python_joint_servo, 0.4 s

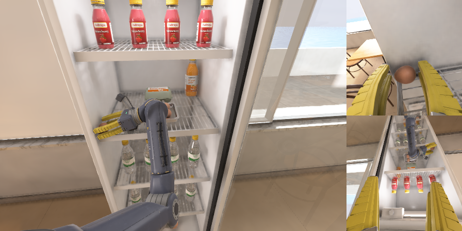R joints 151 5 -71 80 -109 122 -150, 348 117 524, 59 25 -77, -31 95 7, 110. L joints 44 -8 21 103 37 120 -1, 482 518 27, -40 86 -31, 91 42 -1, 67. Camera 103 34 394, 80 34 -50, 39 -92 0
right.servo_j([2.636, 0.089, -1.243, 1.401, -1.904, 2.136, -2.612])
right.gripper.move(0.110)
left.servo_j([0.761, -0.143, 0.367, 1.803, 0.648, 2.097, -0.020])
left.gripper.move(0.067)

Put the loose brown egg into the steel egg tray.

right.servo_j([2.637, 0.085, -1.244, 1.398, -1.904, 2.136, -2.613])
left.servo_j([0.751, -0.134, 0.367, 1.819, 0.683, 2.095, -0.023])
left.gripper.move(0.046)
